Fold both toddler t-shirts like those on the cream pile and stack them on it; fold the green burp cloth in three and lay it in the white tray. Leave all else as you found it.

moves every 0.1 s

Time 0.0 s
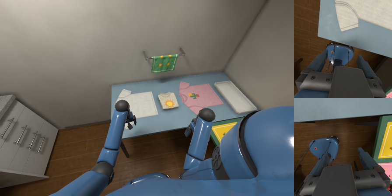C551 R577692329500600500596500527094e545659260 L465692344500600500596500527094e450651268 E483551

hold
E509510
E530533
E554558
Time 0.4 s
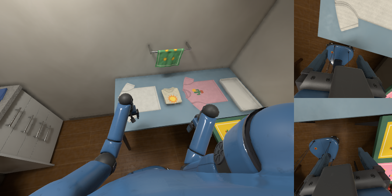C555 R583691324500600500598500520094e547658257 L473691347500600500598500521094e452650272 E487555

E564569
E554558
hold
hold
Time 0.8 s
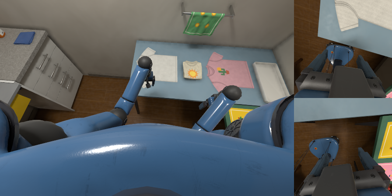C568 R600688307500600500600500499094e551655249 L497687352500600500600500500094e461646283 E500568

hold
hold
hold
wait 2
R496500500500498500460 L497500497500502500460
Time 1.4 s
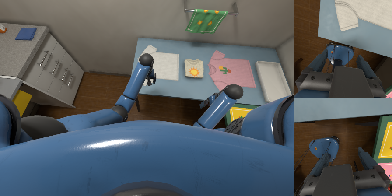C569 R600688306500600500600500499094e551654249 L498687352500600500600500498094e461646284 E500569

R491500500500495500460 L494500494500505500460
R484500501500492500460 L490500490500508500460
R477500501500490500500 L486500487500510500500
R471501501500486500460 L482501483500513500500
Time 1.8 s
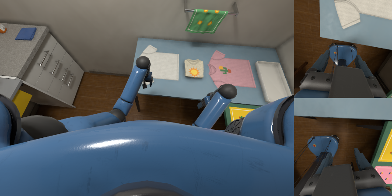C569 R592688307501600500599499512063e549654245 L493687348500600500599500485075e458648280 E500569

R467501502500484500468 L479501481500516500460
R465501502500483500500 L478501480500517500471
R465501502500483501500 L478501479500517500500
R465501502500483501500 L478502479500517500500
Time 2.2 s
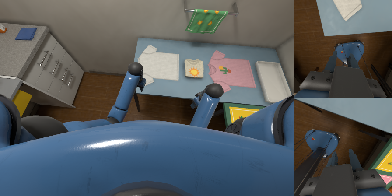C569 R577688308501600500593499538038e547654239 L483688339501600501591500460039e452652270 E500569

R465501502500483501500 L478502480500517501500
R466501503500483500500 L478501480500517501500
R466501503500483500500 L478501480499517500500
R465501502500483501500 L479501480499517500500
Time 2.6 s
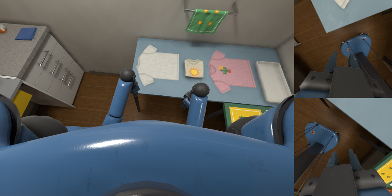C569 R562689309501600500580499561038e549653234 L473689330500600500578500437039e447654260 E500569

R465501502500483501500 L478501480500517500500
R465501502500483501500 L478502480500517500500
R465501502500483501500 L479502480500517501500
R465501503500483501500 L478501479500517501500
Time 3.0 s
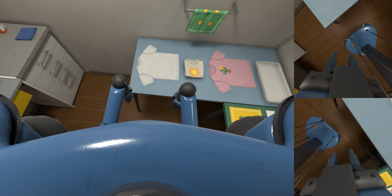C569 R548689310501600500563500577038e552653234 L465689322500600500561500421039e443655249 E500569

R465501503500483501500 L478501479500517500500
R466501503500484501500 L478501480500517500500
R466501503500483500500 L478501480500517500500
R465501502500483500500 L478501480500517500500
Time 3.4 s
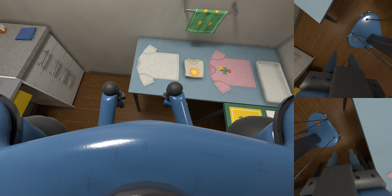C569 R531690312501600500538500593038e555654239 L453690312501600500535500406039e441654238 E500569

R465501502500483501500 L479502480500517501500
R465501503500483501500 L479502480500517501500
R466501503500484501500 L479501480500516500500
R470500502500486501500 L481501483500514500500
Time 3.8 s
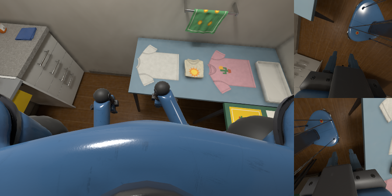C569 R515691313500600500514500599038e553654246 L444690303501600500511500401039e443651227 E500569

R476500501500488501500 L484501486500512501500
R483500501500491500500 L489500490500509501500
R489501501500494500500 L493500493500506500500
R494500501 L497500497500503500500
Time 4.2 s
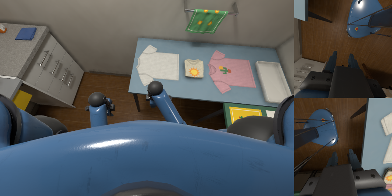C569 R508691314500600500502500600038e551655250 L440691299501600500499500400039e446650222 E500569

L499500499
hold
hold
E500498
E500482
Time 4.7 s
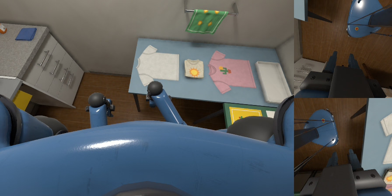C569 R508691314500600500502500600038e551655250 L439691299500600500498500400039e446650221 E500568

E500458
E500437
E500436
E500455
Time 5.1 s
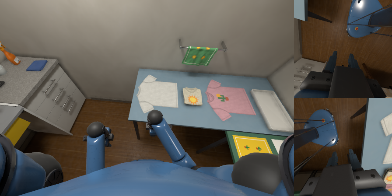C555 R508694311500600500502500600038e551658247 L439694296500600500498500400039e446653219 E500555

hold
hold
hold
hold
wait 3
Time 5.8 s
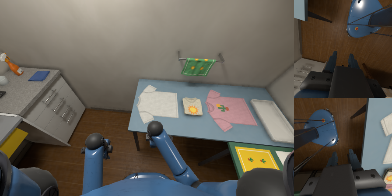C552 R508695310500600500502500600038e551659246 L439695296500600500498500400039e446654218 E500552

B503498499
B507496499
B512493498
B517490497
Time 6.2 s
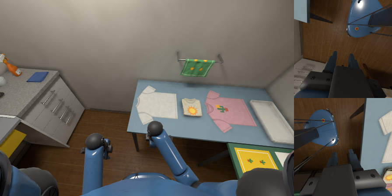C552 R509695311500600500502500600038e551659246 L440695296500600501498501400039e446654218 E500552

B523486495
B527484495
B530482494
B533480493
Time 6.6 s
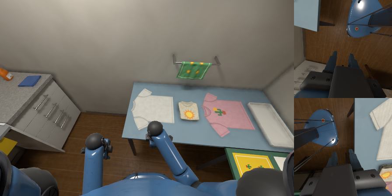C552 R508695310500600500502500600038e550659245 L439695296500600500498500400039e445654216 E500552

B536478493
B538477493
B540476492
B541475491
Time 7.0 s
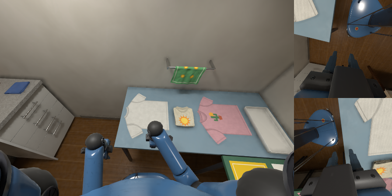C552 R508695310500600500502500600038e550659244 L440695296500600500498500400039e445654216 E500552

B542475492
B542475492
B541476492
B539477492
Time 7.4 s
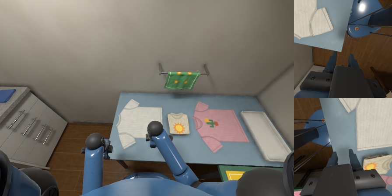C552 R508695310500600500502500600038e549659244 L439695296500600500498500400039e445654215 E500552

B537478493
B534479493
B531481494
B528483494
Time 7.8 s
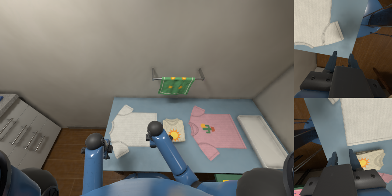C552 R508695310500600500502500600038e549659244 L439695296500600500498500400039e445654216 E500552

B524486495
B520488496
B515491497
B510494498
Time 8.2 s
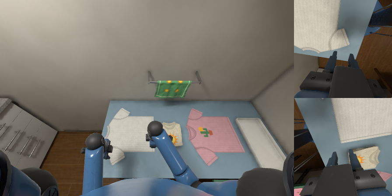C552 R508695310500600500502500600038e550659245 L439695295500600500498500400039e445654217 E500552

B505497499
hold
hold
hold
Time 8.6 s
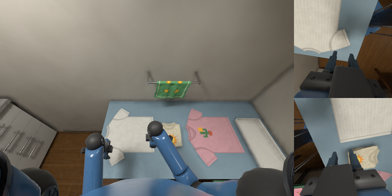C552 R508695310500600500502500600038e551659247 L439695296500600500498500400039e446654218 E500552

hold
hold
hold
R500503500 L500503500
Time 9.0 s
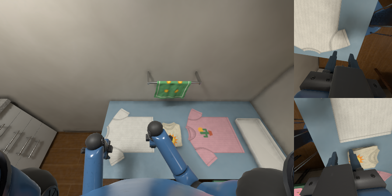C552 R508695310500600500502500600038e551659246 L439695296500600500498500400039e446654218 E500552

R500509499e500509500 L500509499e500509500
R500517499e500518500 L500517499e500518500
R500522500e500522500 L500522500e500522500
R500523501e500521500 L500523501e500521500
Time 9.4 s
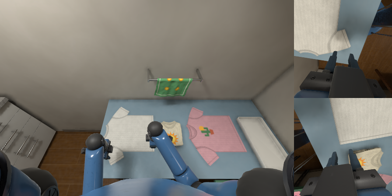C552 R508696310500600500502500600038e551659246 L440696296500600500498500400039e446654218 E500552

R500521501e500520500 L500521500e500520500
R500515500e499520501 L500515500e500520501
Re499512501 L500506500e500512501
hold
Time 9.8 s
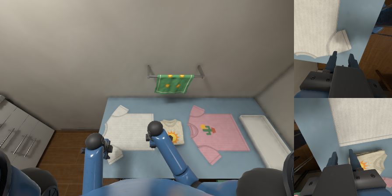C552 R508695310500600500502500600038e551659246 L439695296500600500498500400039e446654218 E500552

R500500500
hold
hold
R500503500 L500503500
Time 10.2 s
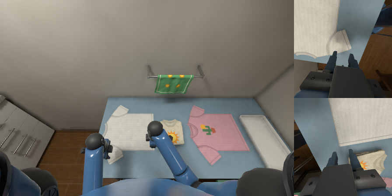C552 R508695310500600500502500600038e551659246 L439695296500600500498500400039e446654218 E500552

R500506500 L500506500
R500510501 L501510499
R499513502 L501514499
R499517502 L501518499
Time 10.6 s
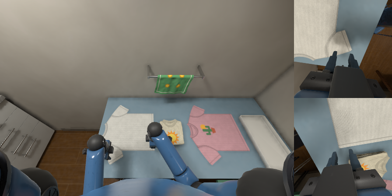C552 R508700311500600500502500600038e551659246 L440700296500600500498500400039e446654217 E500552

R499520502 L501520500
R500521502 L502521500
R500521503 L502521500
R499518503 L501518500500501500500
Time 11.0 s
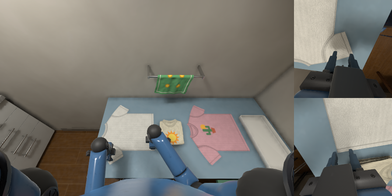C552 R508710312500600500502500600038e551659245 L440710296500600500498500400039e446653216 E500552

R499514502 L501515499
R499511501500501500500 L501511500
R500507501 L500506500
R500503500 L500503500
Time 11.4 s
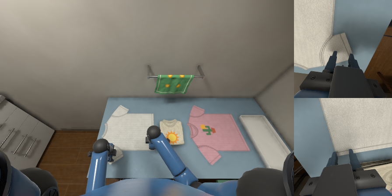C552 R508714312500600500503500600038e551659246 L441714296500600500497500400039e446653216 E500552

hold
hold
hold
R500502500 L500502500
R499505500 L500505499
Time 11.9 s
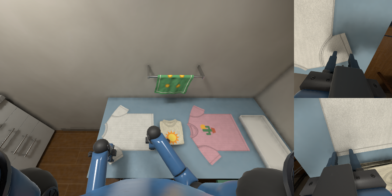C552 R508715312500600500503500600038e551659246 L441715296500600500497500400039e446653216 E500552

R499509500 L501508499
R499511500500499500500 L501511499
R499510499 L500510499
R499507499 L500506499
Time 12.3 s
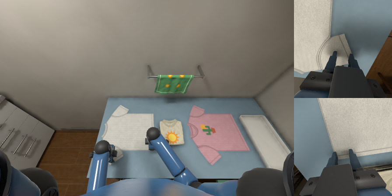C552 R507719312500600500502500600038e551659246 L441719295500600500497500400039e445653216 E500552

R500503500 L501503500
hold
L500500500
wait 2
R500501500 L500501500
R500502500 L500502500
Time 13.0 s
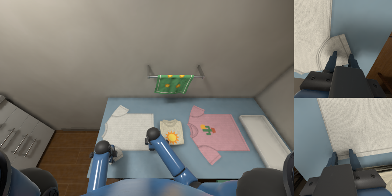C552 R507720312500600500502500600038e551659246 L441720295500600500497500400039e445653216 E500552

hold
hold
R500502500 L500502500
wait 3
R500502501500500500490 L500502501500500500490
R500502503500500500490 L500502503500500500490
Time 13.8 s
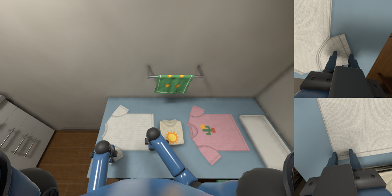C552 R507720313500600501502499600038e551659246 L441720295500600500497500400039e445653216 E500552

R500502504499500500490 L500502504500500500490
R500502505 L500502505
R500502505500500500490 L500502506
R500503505500500500490 L500502505500500500490
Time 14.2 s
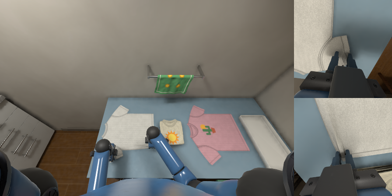C552 R507720315500600500502500600018e550659247 L441720298500600500497500400029e445654218 E500552

R501502504499500500491 L500502505500500500490
R501502505500500500491 L500502505500500500490
R500503504500500500495 L500503505
L500502503500500500490
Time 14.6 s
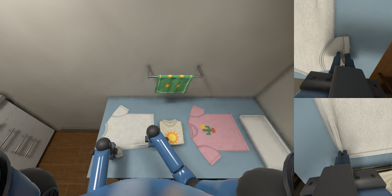C552 R507720317500600500502500600004e549659249 L441720299500600500497500400016e445655220 E500552

L500502501500499500491
R500502501 L500503500500499500492
L500503500500500500495
R501502500500500500490
